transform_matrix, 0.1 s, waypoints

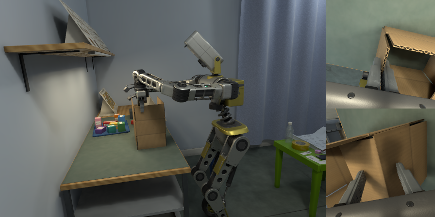R 516 -181 186, 1 71 -70, 0 -70 -71, 58. L 532 71 253, 0 0 -100, 0 -100 0, 4. Base. Camera 618 1328 556, -16 -96 -23, -98 18 -6
right matrix: 1.000 -0.001 0.010 0.516 -0.008 -0.704 0.710 -0.181 0.006 -0.710 -0.704 0.186; gripper: 0.058
left matrix: 1.000 -0.004 0.001 0.532 -0.004 -1.000 0.003 0.071 0.001 -0.003 -1.000 0.253; gripper: 0.004
base: 0.000 0.000 0.000

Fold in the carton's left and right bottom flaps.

right matrix: 1.000 -0.003 0.004 0.517 -0.004 -0.713 0.701 -0.177 0.001 -0.701 -0.713 0.178; gripper: 0.055
left matrix: 1.000 -0.003 0.003 0.515 -0.003 -1.000 -0.003 0.034 0.003 0.003 -1.000 0.263; gripper: 0.078
base: 0.001 0.000 0.000
